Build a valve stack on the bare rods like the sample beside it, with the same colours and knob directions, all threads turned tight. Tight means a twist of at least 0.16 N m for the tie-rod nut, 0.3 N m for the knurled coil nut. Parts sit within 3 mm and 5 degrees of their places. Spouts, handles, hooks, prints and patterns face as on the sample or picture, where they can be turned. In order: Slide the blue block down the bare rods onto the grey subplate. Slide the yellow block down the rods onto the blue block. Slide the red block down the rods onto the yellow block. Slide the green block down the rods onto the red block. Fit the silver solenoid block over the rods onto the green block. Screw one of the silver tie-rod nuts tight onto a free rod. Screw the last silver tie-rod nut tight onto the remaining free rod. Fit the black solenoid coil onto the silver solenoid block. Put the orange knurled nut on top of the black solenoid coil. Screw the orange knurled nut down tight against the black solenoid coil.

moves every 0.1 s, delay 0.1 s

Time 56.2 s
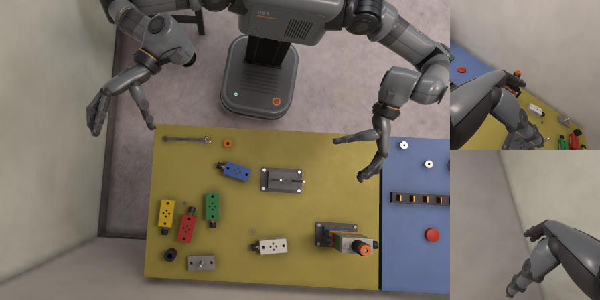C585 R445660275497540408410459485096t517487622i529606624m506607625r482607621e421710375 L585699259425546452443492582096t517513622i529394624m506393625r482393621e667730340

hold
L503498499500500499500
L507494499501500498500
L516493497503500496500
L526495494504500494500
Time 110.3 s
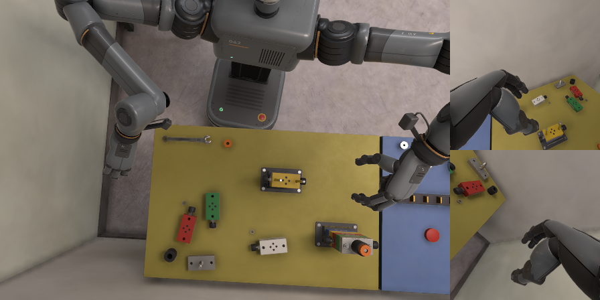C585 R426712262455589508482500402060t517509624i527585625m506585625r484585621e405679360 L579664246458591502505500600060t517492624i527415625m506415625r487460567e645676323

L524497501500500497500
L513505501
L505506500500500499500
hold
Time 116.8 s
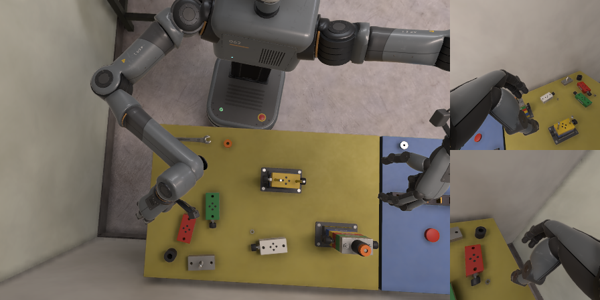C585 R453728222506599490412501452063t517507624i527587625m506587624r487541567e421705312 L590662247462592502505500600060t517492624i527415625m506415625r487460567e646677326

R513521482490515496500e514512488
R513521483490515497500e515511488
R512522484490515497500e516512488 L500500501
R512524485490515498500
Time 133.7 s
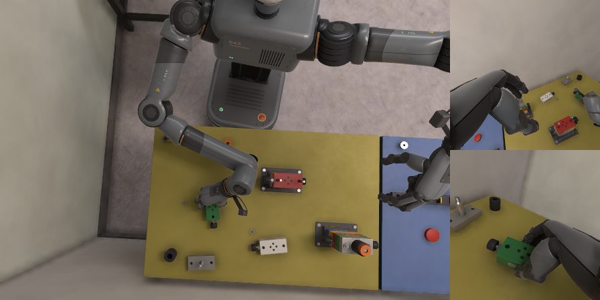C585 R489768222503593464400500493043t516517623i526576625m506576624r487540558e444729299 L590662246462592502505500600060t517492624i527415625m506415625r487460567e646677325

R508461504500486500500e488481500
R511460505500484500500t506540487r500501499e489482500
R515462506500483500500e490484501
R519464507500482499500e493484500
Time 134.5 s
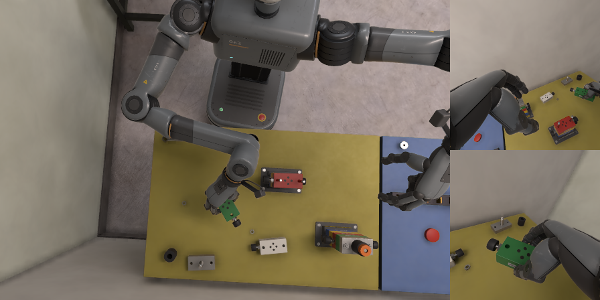C585 R504738227520593470417500445043t516517624i526576625m506576624r487542557e438715299 L590662247462592502505500600060t517492624i527415625m506415625r487460567e646677326

R530475511500481500500e503490497
R531477511500481499500e505489496
R531479512500482499500
R533481513500481500500
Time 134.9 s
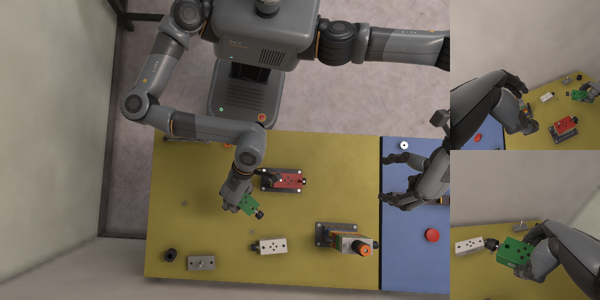C585 R516730231527593476433500426043t516517624i526576625m506576624r487542557e440712298 L590662247462592502505500600060t517492624i527415625m506415625r487460567e646677326

R534483512500481500500
R534485512500482500500
R535487513499482499500
R535490513499481499500
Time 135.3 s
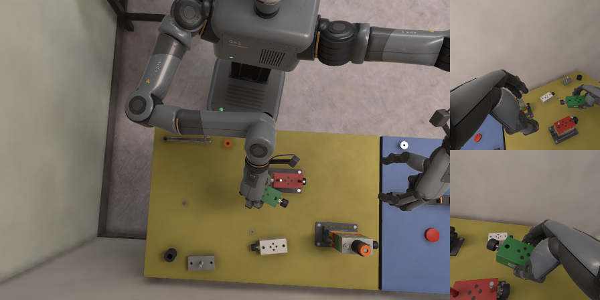C585 R533722237533593486460500408043t516517624i526576625m506576624r487542557e446709295 L591662247462592502505500600060t517492624i527415625m506415625r487460567e646677326

R535493513500481500500e513497495
R531496511500484500500e511496496
R526499509500487499500e509499497
R518502507500490499500e506502498
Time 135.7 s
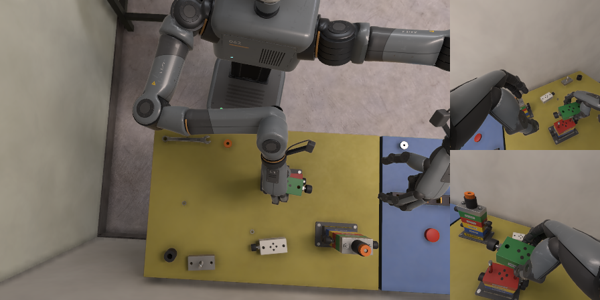C585 R546720242535593493483500402043t516517624i526576625m506576624r487542557e450707293 L590662247462592502505500600060t517492624i527415625m506415625r487460567e646677326

R510504505500493499500e503503499
R504503503500496499500
R501501501
R500499501500499500500
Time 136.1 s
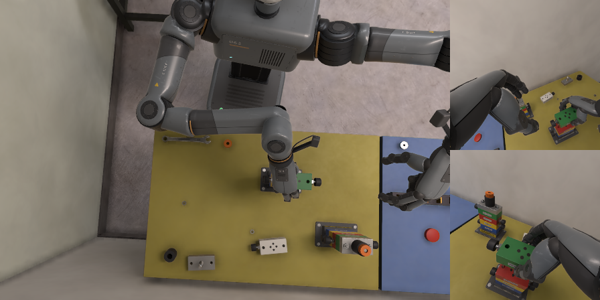C585 R552723244536593498494500400043t516517624i526576625m506576624r487542557e452709293 L591662247462592502505500600060t517492624i527415625m506415625r487460567e646677325

Rt507540487r500501500
hold
hold
hold
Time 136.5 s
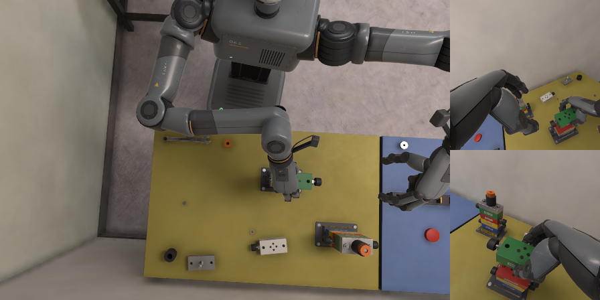C585 R552723244536593498495500400043t518517624i526576625m506576624r486543557e452709293 L591662247462592502505500600060t517492624i527415625m506415625r487460567e646677325

R499499500
R499501500499500499500
R499503500499500498500
R499503501499499497500
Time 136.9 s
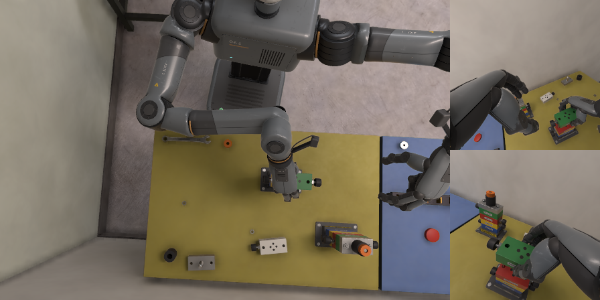C585 R552723244537593498495500400043t518517624i526576625m506576624r486543557e451709293 L591662247462592502505500600060t517492624i527415625m506415625r487460567e646677325

R499503500
R499503500
R500503501
R500502501
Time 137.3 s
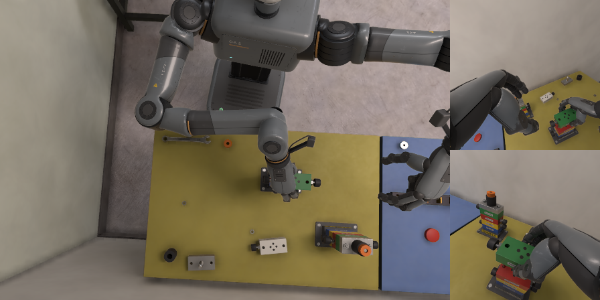C585 R552725244539592497496499400043t518517624i526576625m506576624r486543557e450712293 L590662247462592502505500600060t517492624i527415625m506415625r487460567e646677325

R499502501
R499502501
Rt504540487
hold
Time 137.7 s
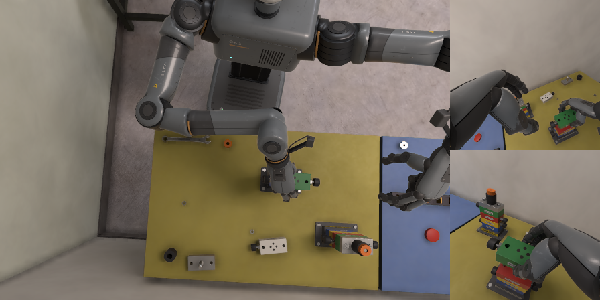C585 R552727244539592497496499400043t518517624i526576625m506576624r486543557e450713294 L591662247462592502505500600060t517492624i527415625m506415625r487460567e646677325

hold
hold
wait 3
R499502501
R499507501
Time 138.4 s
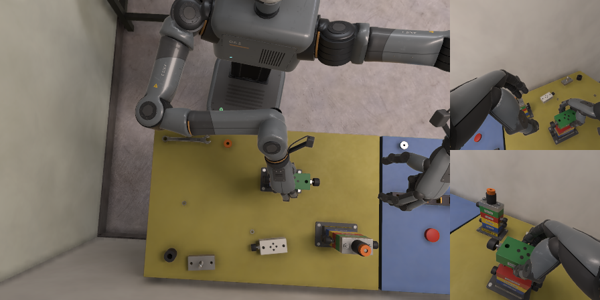C585 R552728244539592497496499400043t517517624i526576625m506576624r486543557e450713294 L591662247462592502505500600060t517492624i527415625m506415625r487460567e646677325

R499514501
R500519501
R500521501
R500519501
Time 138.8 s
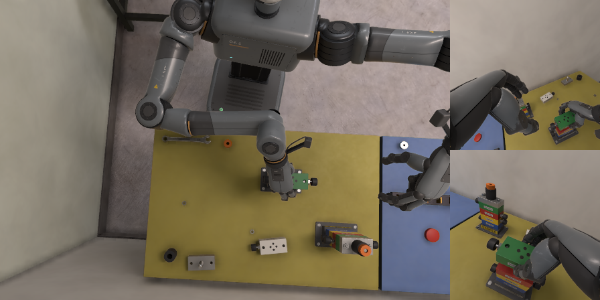C585 R552734244539592497496499400043t517517624i526576625m506576624r486543557e449716294 L591662247462592502505500600060t517492624i527415625m506415625r487460567e646677325

R500515501e498505502
R500511501t503531492i499484497m500485496e499502501
R500507501t501511498i500495499m500495499
R500503500t500499500i500501500m500501500
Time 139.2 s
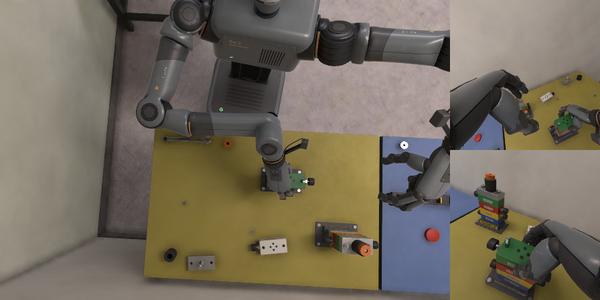C585 R552742244539592497496499400043t517517624i526576625m506576624r486543557e448719295 L590662247462592502505500600060t517492624i527415625m506415625r487460567e646677326

Rt500499500i500501500
Rt500499500i500502500m500501500
Rt500499500i500502500m500502500
Rt500495500i500505500m500505500r500499502
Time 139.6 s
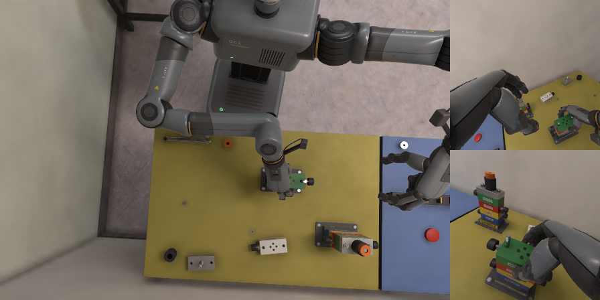C585 R552742244539592497496499400048t517514624i526579625m506578625r486543557e448720295 L590662247462592502505500600060t517492624i527415625m506415625r487460567e646677326

Rt500491500i501508500m500510500r500500504
Rt500494500i501505500m500507500r500499506
Rt500498500i500502500m500502500r501496508
R500497500t500501500r500497508
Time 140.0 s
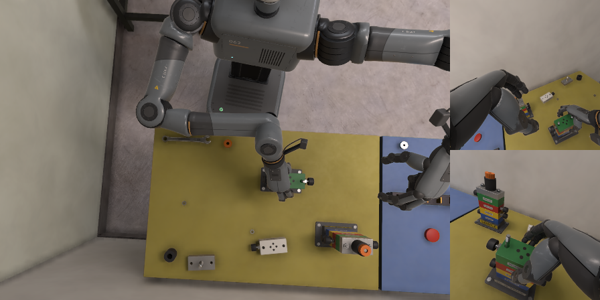C585 R552742244539592497496499400063t517507624i527585625m506587625r487542561e448720295 L590662247462592502505500600060t517492624i527415625m506415625r487460567e646677326

R501492501r500499508
R502483500r500501506
R502471500r500501504
R503462500r500500503
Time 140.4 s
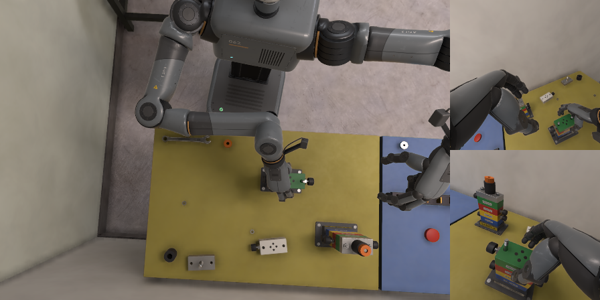C585 R551737244539592497495499400061t517508624i527585625m506585625r487540570e448718295 L590662247462592502505500600060t517492624i527415625m506415625r487460567e646677326

R502456500r500500499 L502500501
R500457500r500500496e507475495
R499462501e504477497 L499500500
R498471500r500500497
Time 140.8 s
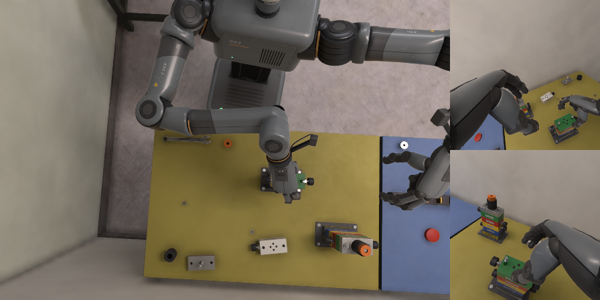C585 R552719244539592497496499400061t517508624i527585625m506585625r487540569e451710293 L591662247462592502505500600060t517492624i527415625m506415625r487460567e646677326

R499481500 L499499500
R500489500
hold
hold
